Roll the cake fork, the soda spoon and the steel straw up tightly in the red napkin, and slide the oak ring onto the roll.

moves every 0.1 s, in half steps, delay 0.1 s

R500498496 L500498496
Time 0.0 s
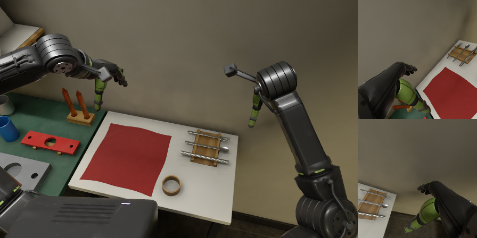C550 R564631376500600500546500589096t515488623i521606624m504606625r487607622l472604602e583626297 L459627383501600501453501412096t515512623i521394624m504394625r487393622l472396602e381597329

B495499505
B483497518
B468494533
R496490484 B456491545
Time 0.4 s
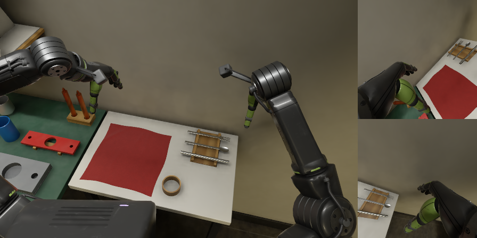C550 R559633376499600499543501590096t515488623i521606624m504606625r487607622l472604602e581626297 L454628380500600500457500410096t515512623i521394624m504394625r487393622l472396602e378597324

B449489552
B449489552
B456491545
B469494533
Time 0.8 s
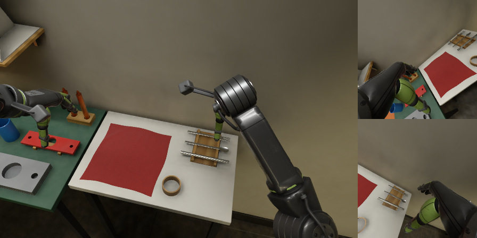C550 R534630363500600500529500596096t515488623i521606624m504606625r487607622l472604602e570625291 L430626350501600501471501404096t515512623i521394624m504394625r487393622l472396602e364597288

B485497516
L504504516
hold
hold
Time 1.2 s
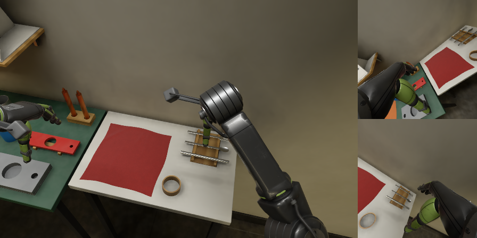C550 R529632361500600500524500597096t515488623i521606624m504606625r487607622l472604602e565626289 L425627344501600501475501403096t515512623i521394624m504394625r487393622l472396602e361597273

R500494492
hold
hold
hold
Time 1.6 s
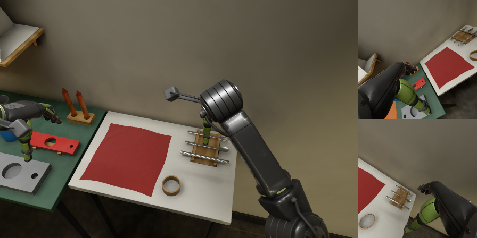C550 R528631361500600500524500597096t515488623i521606624m504606625r487607622l472604602e565625289 L424627344501600501475501403096t515512623i521394624m504394625r487393622l472396602e361597273

hold
hold
hold
L500496496
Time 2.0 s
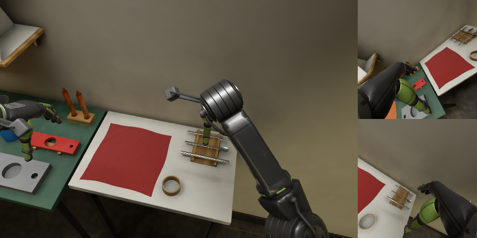C550 R529632362500600500524501597096t515488623i521606624m504606625r487607622l472604602e565626289 L425627345501600500475501403096t515512623i521394624m504394625r487393622l472396602e361597274

L492496498502498500500
L482498500502496498500
L470500502502494498500e486510486
L458500504502492498500e484512480
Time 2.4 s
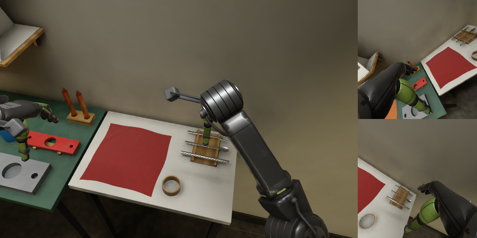C550 R529631361500600500524500597096t515488623i521606624m504606625r487607622l472604602e565625289 L421627345502600501478502403096t515512623i521394624m504394625r487393622l472396602e359598272

L448500504504490496500e478520478
L440504502504488496500e472528476
L434510502502488496500e472530474
L432516502502488494500e470538474
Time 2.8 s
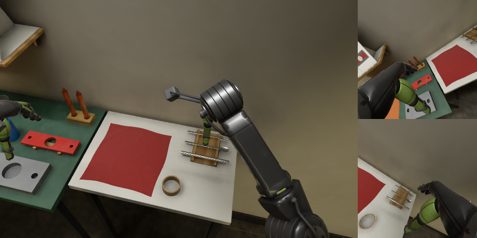C550 R529631361500600500524500597096t515488623i521606624m504606625r487607622l472604602e565625289 L409628346505600504485504401096t515512623i521394624m504394625r487393622l472396602e354602268

L432522502502488492500e468546476
L432530502500490492500e468552480
L438538502500492492500e470556484
L448546504498494492500e472560490
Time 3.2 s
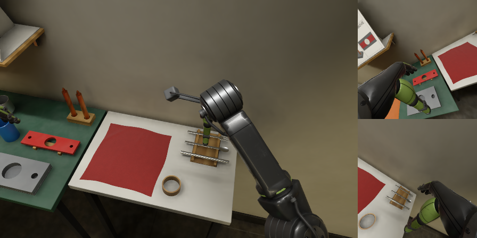C550 R528632361500600500524500597096t515488623i521606624m504606625r487607622l472604602e565626289 L395635348511599505493506400096t515512623i521394624m504394625r487393622l472396602e347613263

L458552506498498492500e474566498
L470558508498500492500e478568504
L486560510496504494500e484562512
L502562512496508496500e490560522
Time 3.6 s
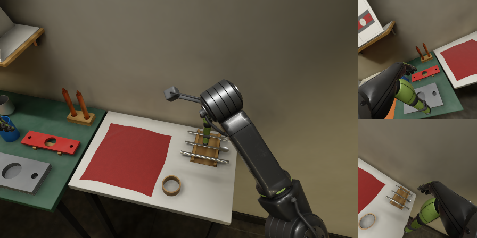C550 R529631361500600500524500597096t515488623i521606624m504606625r487607622l472604602e565626289 L387647350518598503494504400096t515512623i521394624m504394625r487393622l472396602e341627262

L516560516496512496500e494560532
L528556518498514498500e498556538
L538550520498516502500e502546542
L546542518498518504500e506536546
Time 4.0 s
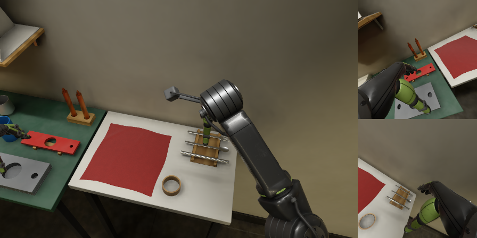C550 R529631361500600500524500597096t515488623i521606624m504606625r487607622l472604602e565626289 L391660354520598499485502401096t515512623i521394624m504394625r487393622l472396602e340640268

L552536518500520504500
L554530516502520506500
Re498502500 L554526514502520510500e516516546
L552518512504518512500e516506544
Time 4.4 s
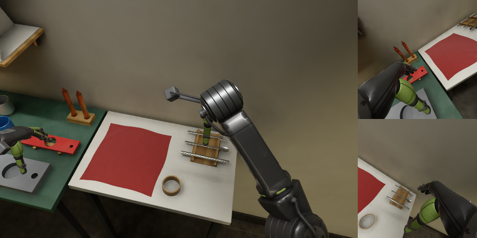C550 R529632361500600500524500597096t515488623i521606624m504606625r487607622l472604602e565626289 L402668358516599496470501405096t515512623i521394624m504394625r487393622l472396602e342648279

Re498502502 L552512512504520512500e518498542
L546512510504518512500e516496540
Re498500502 L536506508504514510500e514494528
L530504504504510508500e514494524
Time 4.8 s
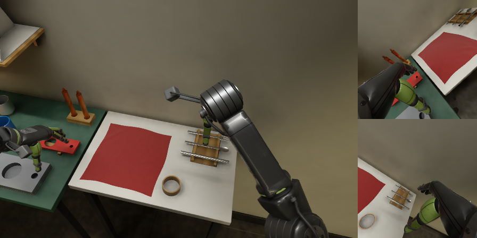C550 R529631361500600500524500597096t515488623i521606624m504606625r487607622l472604602e565626289 L411672361506600498457500410096t515512623i521394624m504394625r487393622l472396602e346648288

L524500502504508508500e512494518
L518500500502508508500e510494514
L512498500e506496510
L506498500502502502500e502500504
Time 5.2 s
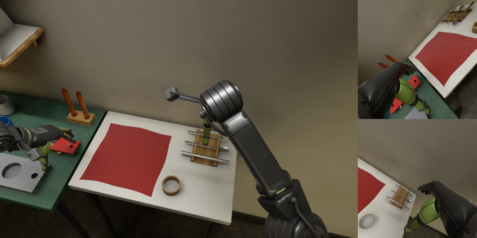C550 R529632361500600500524500597096t515488623i521606624m504606625r487607622l472604602e565626289 L416672362500600499452500412096t515512623i521394624m504394625r487393622l472396602e349646292

L504498498e500500500
hold
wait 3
L502496496
L502494496
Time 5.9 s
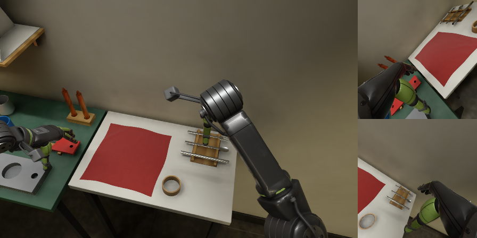C550 R529631361500600500524500597096t515488623i521606624m504606625r487607622l472604602e565626289 L416672362500600500451500413096t515512623i521394624m504394625r487393622l472396602e349646293

hold
hold
hold
R504504502502500500500t500509501i500491501m500491500r500491500l500493504 Lt500491501i500509501m500509500r500510500l500507504
R504512508504498500500t500512501i500488501m500488500r500488500l500491505 Lt500489501i500512501m500512500r500512500l500509505
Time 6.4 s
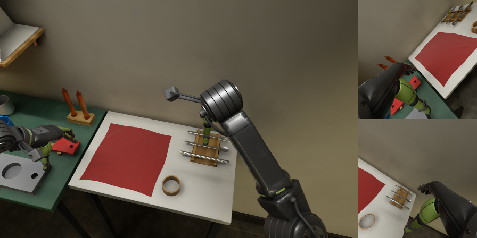C550 R529632362500600500524500597096t515490624i521603625m504604625r488604622l472603603e565626289 L416672362500600500451500413096t515510624i521397625m504396625r488396622l472397603e349646293

R508524516504498500500t500514501i500487500m500488500r500488500l501491504 Lt500486501i500513500m500512500r500512500l501509504
R510536524506496498500t500512500i500489500m500488500r500488500l501490504 Lt500488500i500511500m500512500r500512500l501510504
R512544530510496498500t500512500i500488500m500488500r500488500l500492502 Lt500488500i500512500m500512500r500512500l500508502
R512548532510496498500t500512500i500487500m500488500r500488500l500484501 Lt500488500i500513500m500512500r500512500l500516501
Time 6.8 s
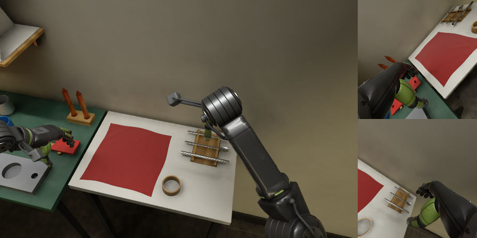C550 R530638366501600504522496597068t515505624i521588625m504589625r488589622l473591608e566630289 L416672362500600500451500413068t515495625i521412625m504411625r488411622l473409608e349646293

R512546532510496500500t500512500i500488500m500488500r500488500 Lt500488500i500512500m500512500r500512500
R510544532510494500500t500510500i500488500m500488500r500488500l500489500 Lt500496500i500502500m500501500r500506500l500505500
R510546530510494498500t500509500i500489500m500488500r500488500 Lt501483497i500508499m500504499r500505500l500502500
R512546530510496498500t500509500i500495500m500495500r500495500l500494500 Lt500498500i500502500m500504500
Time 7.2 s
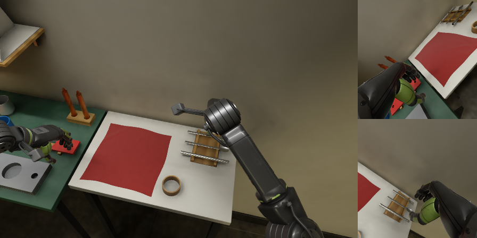C550 R532649375501599511518489598039t515519625i521572625m504574625r488574622l472575609e569637289 L416672362500600500451500413046t515483624i521423625m504421625r488423622l472421609e349646293

R512544532510496498500t500503500i500496500m500495500r500495500l500495500 Lt500494499i500505499m500504499
R512544532510496498500t500504500m500497500l500496500 Lt499505501i500498500m500502500
R512546532510496500500t500504499i500497499
R512546530510496500500t501514497i500492498m500496499 Li500498501
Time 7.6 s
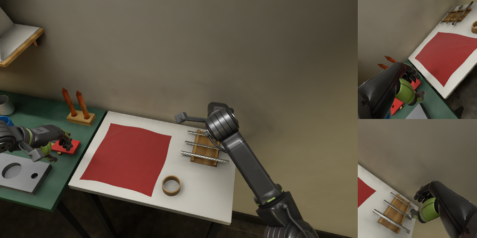C550 R535659382502598518515482597026t515525625i521566625m504567625r488567622l472569609e570643290 L416672362500600500451500413037t515478624i521427625m504425625r488425622l472423609e349646293

R512546530510494498500t500501500i500501500m500499500
R512546532510494498500i500503501
R510544532510496498500i500504501
R510546530510496498500m500501500
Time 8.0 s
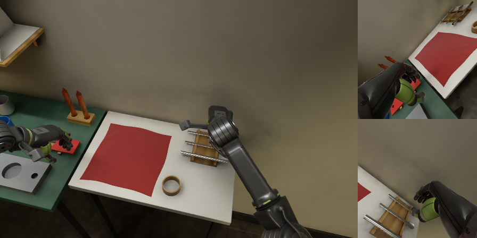C550 R537670390503597525511475596022t515529624i521566625m504566625r488567622l472569609e570650290 L416672362500600500451500413040t515480624i521426626m504425625r488425622l472423609e349646293

R510546528510496500500
R510546526508496500500
R506542520
R504536512
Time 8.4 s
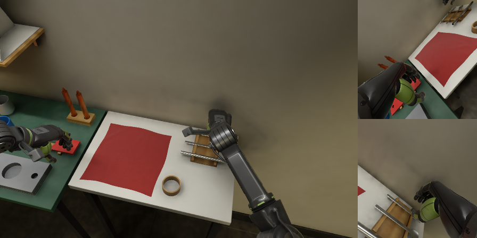C550 R539680397502595530508470595024t515528624i521566625m504566625r488567622l472569609e569656290 L416672362500600500451500413040t515480624i521426626m504425625r488425622l472423609e349646293

R504526506
R504514504
R502506500
hold
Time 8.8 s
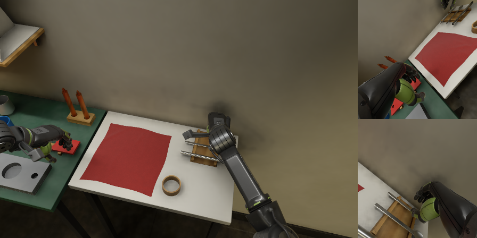C550 R539685399502595530508469595024t515528624i521566625m504566625r488567622l472569609e567658291 L416672362500600500451500413040t515480624i521426626m504425625r488425622l472423609e349646293

hold
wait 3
R502494496
hold
R502496496
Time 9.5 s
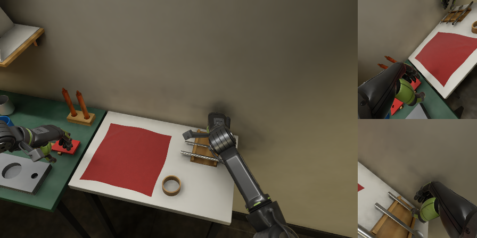C550 R539685399503595531508469595024t515528624i521566625m504566625r488567622l472569609e567659291 L416672362500600500451500413040t515480624i521426626m504425625r488425622l472423609e349646293

hold
hold
R502506500
R502516502
R504526504498502500500
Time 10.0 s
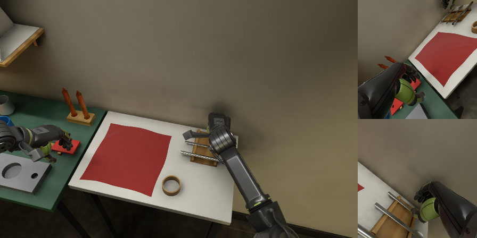C550 R540686399502595530508469595024t515528624i521566625m504566625r488567622l472569609e567659291 L416672362500600500451500413040t515480624i521426626m504425625r488425622l472423609e349646293

R504532506
R502536508496502500500
R504536506496502500500
R504528504498502500500
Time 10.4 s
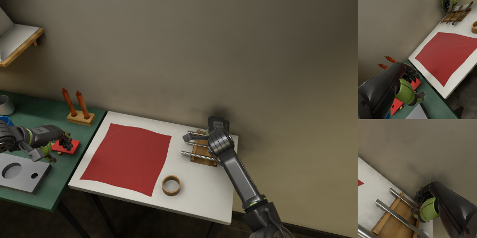C550 R540693401503596528509472595024t515528624i521566625m504566625r488567622l472569609e565661292 L416672362500600500451500413040t515480624i521426626m504425625r488425622l472423609e349646293

R502518502
R502506500
hold
R502506500
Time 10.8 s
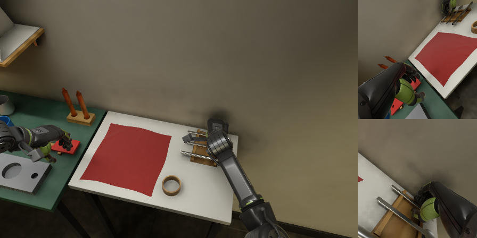C550 R540697401503596527510472596023t515528624i521566625m504566625r488567622l472569609e563662293 L416672362500600500451500413040t515480624i521426626m504425625r488425622l472423609e349646293

hold
Rt500504500i500495500m500495500r500495500l500495500 L502498498
R502500498
R502494498i500495500m500495500r500494500l500495500
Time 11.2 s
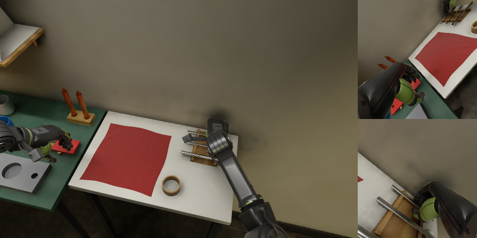C550 R540697402503596527510473596021t515529624i521565625m504565625r488566622l472568609e563662293 L416672362500600500451500413040t515480624i521426626m504425625r488425622l472423609e349646293

Rt500503500i500495500m500495500r500494500l500495500
R502492498t500503500i500495500m500495500r500495500l500495500
Rt500503500i500495500m500496500l500496500
Rt500503500i500497500
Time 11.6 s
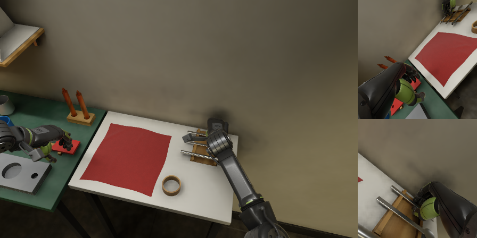C550 R540697402503596527510473596010t515534624i521559626m504558625r488558622l472561609e563662293 L416672362500600500451500413040t515480624i521426626m504425625r488425622l472423609e349646293

Rt500501500r500497500l500497500
Rt501504498i500497498m500499499r500494500l500494500
Rt501506498i500496498
Rt501507498i500496498m500498499r500496500l501496500
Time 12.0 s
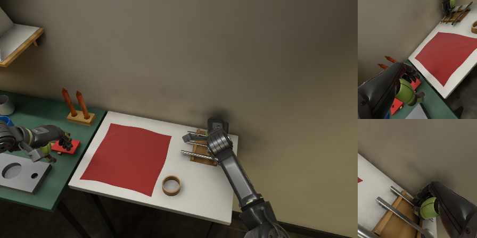C550 R540696402503596527510472596005t515536624i521556625m504556625r487553622l472555609e563662293 L416672362500600500451500413040t515480624i521426626m504425625r488425622l472423609e349646293

R502492496t500505499i500496499
R500484496
R492472494r500498499
R478460490r500505499l500506500
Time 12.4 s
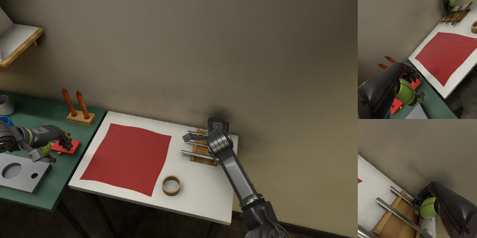C550 R540695402503596527510472596000t515540623i521553624m504554624r487551622l473552609e563661293 L416672362500600500451500413040t515480624i521426626m504425625r488425622l472423609e349646293

R452456478e494490506
R426456466t500498501i500502501m500501501r500506500e490492508
R406464459496502502500t500502500i499500500m500500501e480492512
R398474457492504502500t500503499m500499500
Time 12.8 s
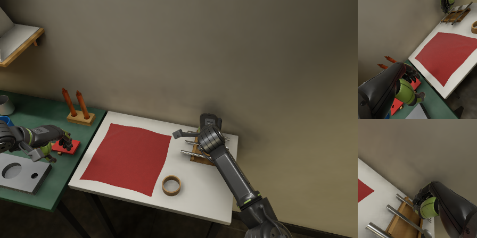C550 R530686397503596527510472596000t515540623i521553624m504555624r487555621l473558609e563659293 L416672362500600500451500413040t515480624i521426626m504425625r488425622l472423609e349646293

R392488455490504502500t500498501i500502501m500501500
R392498455488504502500
R392504455486506502500
R396504457484506502500
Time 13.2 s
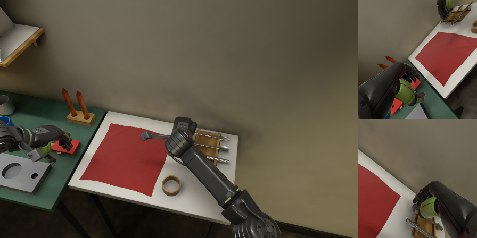C550 R504684386502598519514481597002t515538624i521555626m504556625r487557621l473558609e551656299 L416672362500600500451500413040t515480624i521426626m504425625r488425622l472423609e349646293

R398506457484504502500
R424504466490504502500
R466500482
R496498494
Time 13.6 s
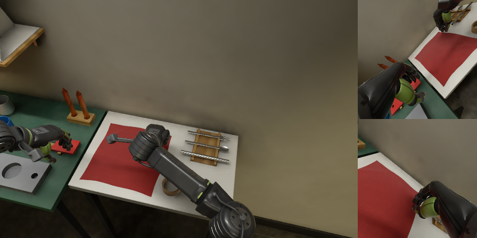C550 R485685379502599511518489598003t515538624i521555626m504556625r487557621l473558609e541655302 L416672362500600500451500413040t515480624i521426626m504425625r488425622l472423609e349646293

hold
R506498500t500490500i500510500m500509500r500509500l500509500
R514498502
R530496510502498500500
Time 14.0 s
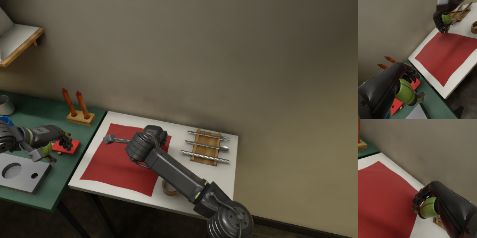C550 R485685378502599510518490598007t515536624i521557626m504558625r487559621l473560609e541655302 L417672362500600500451500413040t515480624i521426626m504425625r488425622l472423609e349646293

R554496520504498500500m500503500l500503500
R576496528504498500500
R588496531506496500500
R590496533506496498500
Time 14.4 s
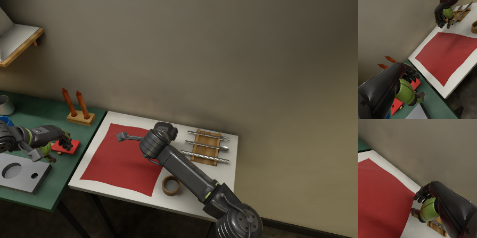C550 R496685383502599512517488598022t515528624i521565626m504565625r487566621l473568609e547655301 L416672362500600500451500413040t515480624i521426626m504425625r488425622l472423609e349646293

R590496533506496498500
R590494533506496500500
R592496531506496500500
R588498529e522506488
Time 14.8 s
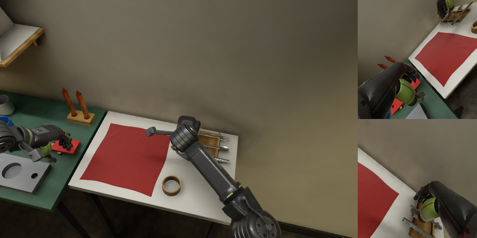C550 R515685391502599516513483598023t515528624i521565626m504565625r487566621l472568609e556655297 L416672362500600500451500413040t515480624i521426626m504425625r488425622l472423609e349646293

R578502526504498500500e514506494
R568506520e512504494
R556508512e510506494
R544508506
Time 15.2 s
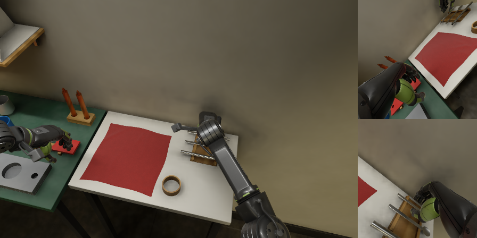C550 R533685398502598519512481598023t515528624i521565626m504565625r487566621l472568609e561656295 L416672362500600500451500413040t515480624i521426626m504425625r488425622l472423609e349646293

R530506504
R516502502
R506500498
hold
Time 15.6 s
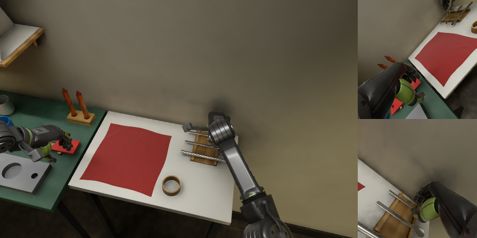C550 R540687399502598519512481597023t515528624i521565626m504565625r487566621l472568609e562656294 L416672362500600500451500413040t515480624i521426626m504425625r488425622l472423609e349646293

hold
R502504502500498500500
R504512506
R504524510500498500500
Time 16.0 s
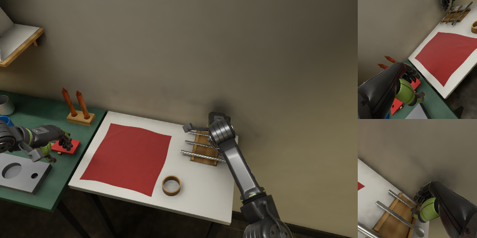C550 R540688399502598519511481598023t515528624i521565626m504565625r487566621l472568609e562656294 L416672362500600500451500413040t515480624i521426626m504425625r488425622l472423609e349646293

R506532512500496500500
R504532508
R502530504
R504528502m500503501
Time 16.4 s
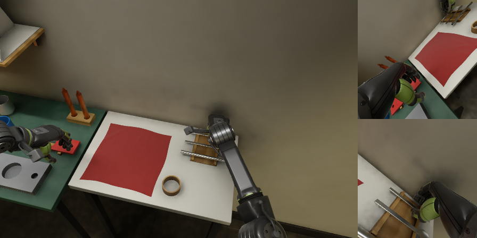C550 R540694402501598519509481598021t515528624i521565626m504563625r487566621l472568609e560659295 L416672362500600500451500413040t515480624i521426626m504425625r488425622l472423609e349646293

R504518502
Rm500505501
R504504500
Rm499506501
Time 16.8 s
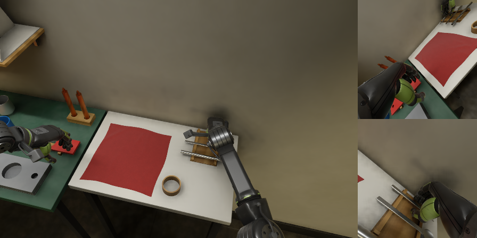C550 R540697402502598520509480598021t515528624i521565626m504563625r487566621l472568609e559661295 L416672362500600500451500413040t515480624i521426626m504425625r488425622l472423609e349646293

hold
Rt500504501i500494500m500498501r500496500l500495500
R504502500m500496501
R504500498t500505500i500494500m500495500r500496500l500494500
Rt500506500i500495500m500494500r500495500l500494500
Rt500504500i500498500m500499500r500495500
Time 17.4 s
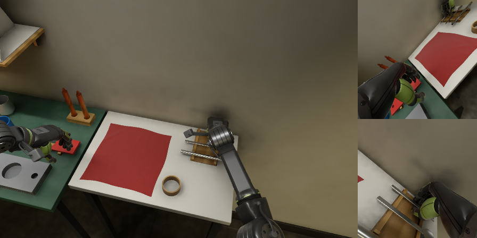C550 R540697402501598519509481598012t515532625i521559626m504559626r487561621l472562610e559660295 L416672362500600500451500413040t515480624i521426626m504425625r488425622l472423609e349646293

Rt500505499i500496499m500498499r500496500
Rt501508497i500495498m500498498r500493500l500494500
Rm500497499
Rt500507498i500494498r500495500
